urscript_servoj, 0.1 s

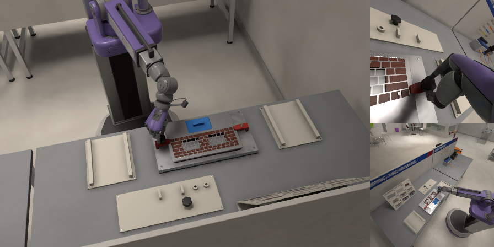R joints -10 80 50 -36 -63 71, 650 13 86, 1 0 -100, 65 -76 1, 9, tips 8 26 121, 17 68 123, 7 33 70, -8 29 65, -17 31 56. Torso joints 701. Base. Camera 1583 -179 1283, -62 20 -76, 36 93 -4
servoj([-0.1705, 1.3922, 0.050, -0.6210, -1.1064, 1.2463])
rq_move(229)
set_thumb([0.008, 0.026, 0.121])
set_index([0.017, 0.068, 0.123])
set_middle([0.007, 0.033, 0.070])
set_ring([-0.008, 0.029, 0.065])
set_little([-0.017, 0.031, 0.056])
set_torso([0.701])
set_base([0.000, 0.000, 0.0000])

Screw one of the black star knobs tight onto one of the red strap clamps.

servoj([-0.1817, 1.3947, 0.057, -0.6314, -1.1491, 1.2977])
rq_move(255)
set_thumb([0.030, 0.060, 0.105])
set_index([0.022, 0.034, 0.111])
set_middle([0.007, 0.033, 0.071])
set_ring([-0.008, 0.028, 0.064])
set_little([-0.016, 0.031, 0.058])
set_base([0.000, 0.000, -0.0003])
